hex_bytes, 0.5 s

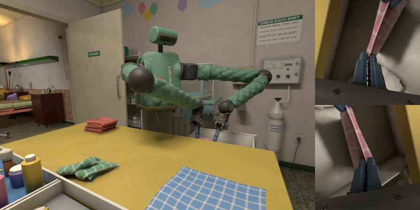R 234 348 925, -13 82 -56, -51 -54 -67, 3. L 323 347 874, -42 82 -39, 32 53 78, 4. Base. Camera 1143, 0 16 99, 100 2 0

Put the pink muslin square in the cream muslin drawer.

7B460685096180F805F2D7BA9F28576978057FDF20800800800
